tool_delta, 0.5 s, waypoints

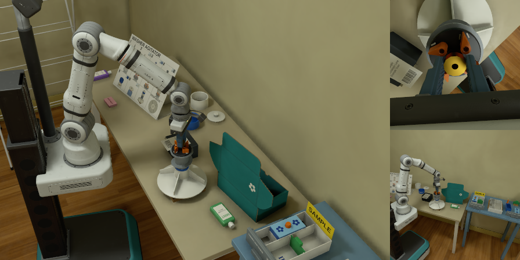R -41 1164 1383, 1 100 0, -33 0 -94, 29. Base. Camera 1409, 1 62 78, 100 -1 0

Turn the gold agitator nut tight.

R499500500500500640489 B500500500
